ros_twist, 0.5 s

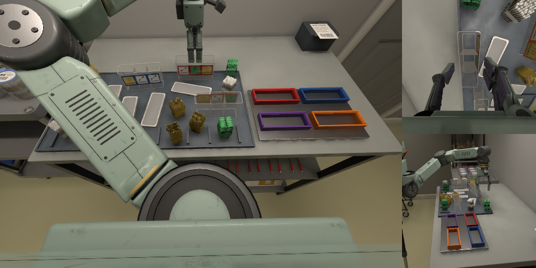R 732 9 115, 0 0 -100, -100 0 0, 62. Base. Head -1 60. Camera 223 -1 433, 50 -1 -87, -2 -100 0

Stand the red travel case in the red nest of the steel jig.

twist: {linear: {x: -0.001, y: 0.004, z: -0.062}, angular: {x: 0.00, y: 0.00, z: 0.00}}
gripper: {position: 0.062}
cmd_vel: {linear: {x: 0.000, y: 0.000}, angular: {z: 0.000}}
head: {pan: 0.00, tilt: 0.00}
